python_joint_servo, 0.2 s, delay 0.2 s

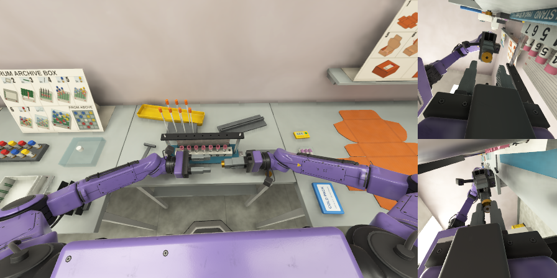R joints 62 71 78 116 13 -48 -27, 368 -88 102, 1 100 -9, 0 -9 -100, 15. L joints 38 53 104 112 -6 -40 73, 371 -10 104, -2 -100 0, 100 -2 0, 40. Torso joints 804. Base. Head -3 56. Camera 121 -4 648, 56 -3 -83, -5 -100 0
right.servo_j([1.076, 1.237, 1.367, 2.031, 0.222, -0.829, -0.469])
right.gripper.move(0.015)
left.servo_j([0.658, 0.931, 1.815, 1.949, -0.098, -0.701, 1.271])
left.gripper.move(0.040)
torso.move(0.804)
base.move(0.000, 0.000, 0.000)
head.move(-0.048, 0.979)

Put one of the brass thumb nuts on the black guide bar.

right.servo_j([1.004, 1.168, 1.405, 1.996, 0.347, -0.856, -0.586])
right.gripper.move(0.000)
head.move(-0.047, 0.978)
